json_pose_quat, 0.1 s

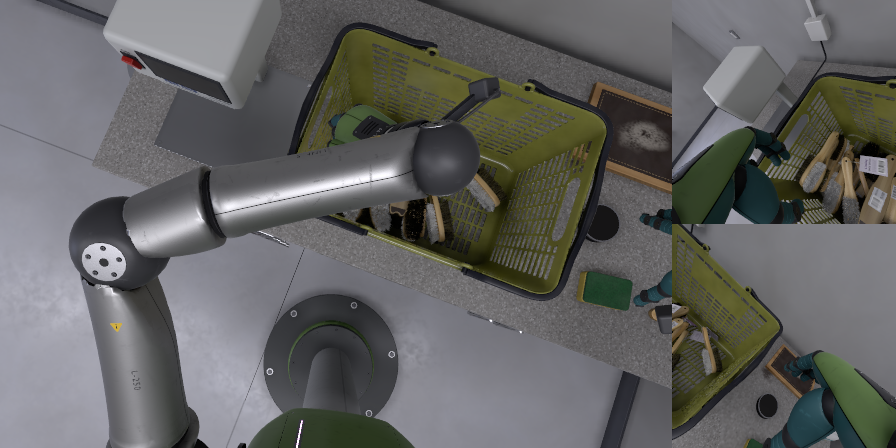R 440 -387 326, -1 0 -100, 100 -6 -1, 96, tips 15 -12 123, 21 106 124, 4 106 125, -13 107 122, -28 104 102. L 539 23 320, -9 -7 -99, -58 -81 11, 51, tips 15 -14 124, 23 -80 125, 6 -80 125, -10 -40 66, -21 -39 60. Camera 359 52 945, 11 0 -99, 14 -99 1
{"right": {"position": [0.440, -0.387, 0.326], "rotation": [0.003, -0.728, -0.685, 0.003], "gripper": 0.096, "thumb": [0.015, -0.012, 0.123], "index": [0.021, 0.106, 0.124], "middle": [0.004, 0.106, 0.125], "ring": [-0.013, 0.107, 0.122], "little": [-0.028, 0.104, 0.102]}, "left": {"position": [0.539, 0.023, 0.320], "rotation": [0.049, 0.951, -0.304, -0.030], "gripper": 0.051, "thumb": [0.015, -0.014, 0.124], "index": [0.023, -0.080, 0.125], "middle": [0.006, -0.080, 0.125], "ring": [-0.010, -0.040, 0.066], "little": [-0.021, -0.039, 0.060]}}

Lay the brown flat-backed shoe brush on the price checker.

{"right": {"rotation": [0.003, -0.728, -0.686, 0.003]}, "left": {"position": [0.545, -0.015, 0.294], "rotation": [0.057, 0.972, -0.228, -0.028], "index": [0.023, -0.079, 0.125], "ring": [-0.010, -0.041, 0.066], "little": [-0.021, -0.040, 0.059]}}
